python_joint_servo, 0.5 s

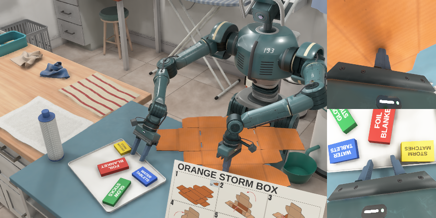R joints 76 24 -83 60 -129 59 -128, 704 -198 20, 57 -8 -81, -14 -99 0, 50. L joints 98 27 -117 84 -90 61 -33, 557 139 16, 20 -1 -98, 98 0 20, 0. Torso joints 477. Base. Camera 1574 720 1086, -63 -55 -55, -64 77 -4
right.servo_j([1.318, 0.422, -1.456, 1.039, -2.250, 1.038, -2.233])
right.gripper.move(0.050)
left.servo_j([1.712, 0.468, -2.035, 1.459, -1.563, 1.069, -0.576])
left.gripper.move(0.000)
torso.move(0.477)
base.move(0.000, 0.000, 0.000)

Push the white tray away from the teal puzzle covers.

right.servo_j([1.310, 0.521, -1.443, 1.159, -2.141, 1.141, -2.265])
left.servo_j([1.702, 0.462, -2.040, 1.445, -1.563, 1.067, -0.581])
